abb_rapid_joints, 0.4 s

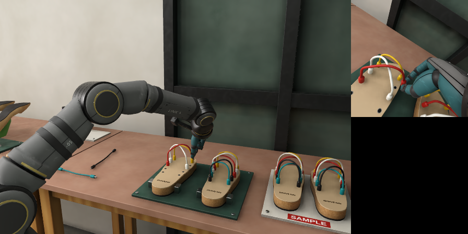R joints 22 45 -8 64 45 50 -42, 624 -172 83, 0 29 -96, 100 -5 -1, 0, tips 13 30 104, 14 47 105, 6 38 53. Torso joints 428. Base. Camera -234 -469 454, 89 38 -26, 39 -92 -1
MoveAbsJ [22.4,45.4,-8.0,63.9,44.7,49.5,-41.7], vmax, fine, tool0;
g_MoveTo 0.0;
Set_thumb [12.8,30.4,104.0];
Set_index [14.0,47.0,104.6];
Set_middle [5.6,37.8,52.8];
Set_torso [428.5];
Set_base [0.0,0.0,0.0];

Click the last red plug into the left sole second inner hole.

MoveAbsJ [27.5,51.8,-2.8,58.4,50.0,56.2,-45.7], vmax, fine, tool0;
Set_thumb [14.6,40.4,101.1];
Set_index [15.2,37.5,101.3];
Set_middle [5.6,37.3,52.8];
Set_base [-0.2,-0.2,0.0];
